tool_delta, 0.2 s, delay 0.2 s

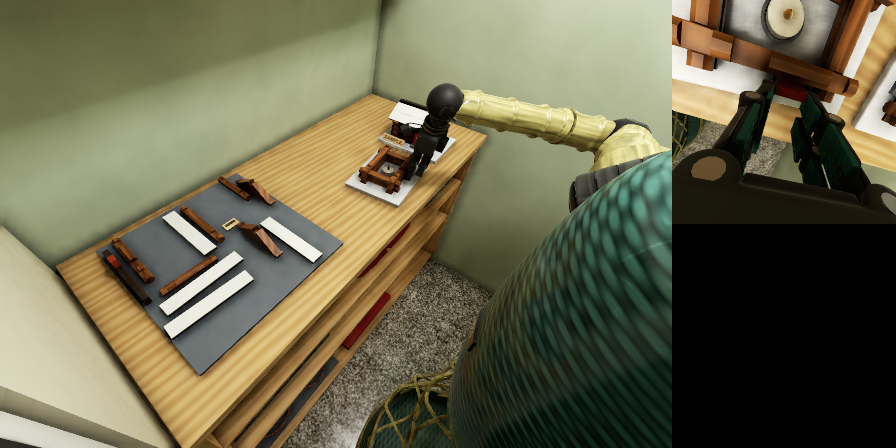R 272 559 788, -2 98 22, 52 -17 83, 29. Base. Camera 639, 2 73 69, 100 -3 0

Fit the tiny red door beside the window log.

R504502501511491500490 B500500500
